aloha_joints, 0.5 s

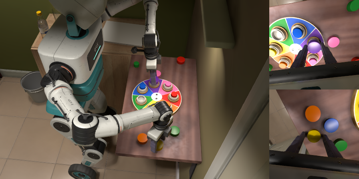R joints 110 46 -119 92 -76 76 -116, 501 -274 23, 0 0 -100, 39 92 0, 66. L joints 116 25 -112 112 101 -73 89, 417 78 62, 12 2 -99, -12 99 0, 48. Torso joints 356. Base. Camera 527 -854 1094, -14 62 -77, 97 22 0
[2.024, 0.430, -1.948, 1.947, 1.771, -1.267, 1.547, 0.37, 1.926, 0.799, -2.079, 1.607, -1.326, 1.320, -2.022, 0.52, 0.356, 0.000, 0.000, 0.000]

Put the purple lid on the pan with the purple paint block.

[2.018, 0.428, -1.954, 1.949, 1.759, -1.261, 1.553, 0.47, 1.919, 0.799, -2.081, 1.608, -1.332, 1.312, -2.020, 0.32, 0.356, 0.000, 0.000, 0.000]
